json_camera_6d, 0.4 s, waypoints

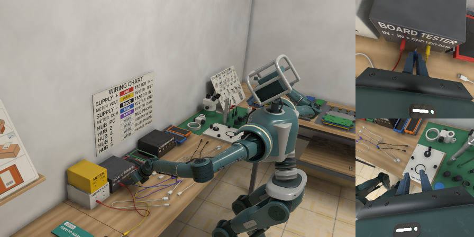R 456 -104 2212, -70 67 26, -7 -42 90, 26. L -239 321 1756, -59 51 63, 54 -34 77, 10. Base. Camera 1087, 4 -90 -43
{"right": {"position": [0.456, -0.104, 2.212], "rotation": [-0.714, -0.611, -0.341, -0.070, -0.423, 0.904], "gripper": 0.026}, "left": {"position": [-0.239, 0.321, 1.756], "rotation": [-0.603, -0.794, 0.075, 0.538, -0.335, 0.773], "gripper": 0.010}, "base": [0.000, 0.000, 0.000]}

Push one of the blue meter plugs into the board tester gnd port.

{"right": {"position": [0.456, -0.104, 2.212], "rotation": [-0.714, -0.611, -0.341, -0.070, -0.423, 0.903], "gripper": 0.026}, "left": {"position": [-0.239, 0.320, 1.757], "rotation": [-0.602, -0.795, 0.075, 0.538, -0.335, 0.773], "gripper": 0.000}, "base": [0.000, 0.000, 0.000]}
